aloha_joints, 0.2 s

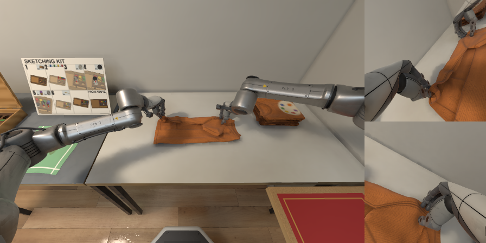R joints 70 60 -78 98 -130 58 -102, 665 -217 21, 1 9 -100, 99 -16 0, 22, tips 15 31 134, 25 70 135, 6 70 135, -11 70 132. L joints 49 50 -60 113 35 -53 46, 669 111 52, 15 -10 -98, -83 53 -18, 0, tips 17 -42 136, 25 -55 136, 6 -53 136, -11 -51 132. Torso joints 640. Base. Head 0 46. Camera 136 0 560, 69 0 -72, 0 -100 0
[0.855, 0.876, -1.046, 1.977, 0.607, -0.930, 0.805, 0.00, 0.017, -0.042, 0.136, 0.025, -0.055, 0.136, 0.006, -0.053, 0.136, -0.011, -0.051, 0.132, 1.229, 1.056, -1.369, 1.712, -2.263, 1.012, -1.782, 0.21, 0.015, 0.031, 0.134, 0.025, 0.070, 0.135, 0.006, 0.070, 0.135, -0.011, 0.070, 0.132, 0.640, 0.000, 0.000, 0.000, 0.001, 0.805]

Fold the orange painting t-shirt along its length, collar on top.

[0.793, 0.834, -1.012, 2.016, 0.429, -1.066, 0.975, 0.00, 0.020, -0.062, 0.128, 0.022, -0.043, 0.131, 0.006, -0.046, 0.133, -0.011, -0.052, 0.132, 1.227, 1.054, -1.370, 1.710, -2.265, 1.010, -1.781, 0.23, 0.015, 0.031, 0.134, 0.024, 0.070, 0.136, 0.007, 0.072, 0.136, -0.011, 0.069, 0.132, 0.640, 0.000, 0.000, 0.000, 0.001, 0.805]
